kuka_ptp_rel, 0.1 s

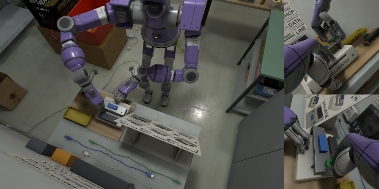R joints 114 65 -104 99 98 -39 -19, 527 -240 109, 0 -1 -100, 67 74 0, 11, tips 15 28 124, 15 65 126, 7 44 65, -10 42 57. L joints 60 14 -79 108 -22 -61 65, 446 -152 52, 45 -27 -85, -73 44 -52, 60, tips 15 -9 124, 24 -85 126, 6 -84 125, -10 -40 66. Torso joints 431. Base. Camera 887 151 1086, -43 -15 -89, -22 97 -6

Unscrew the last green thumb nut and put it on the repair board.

R: PTP_REL {A1 -1.76, A2 -2.14, A3 2.70, A4 -4.81, A5 6.00, A6 -6.00, A7 -12.65}
R: GRIP(0.0)
R: SET_ring({ring_x 0.0, ring_y 0.9, ring_z -0.7})
L: GRIP(45.7)
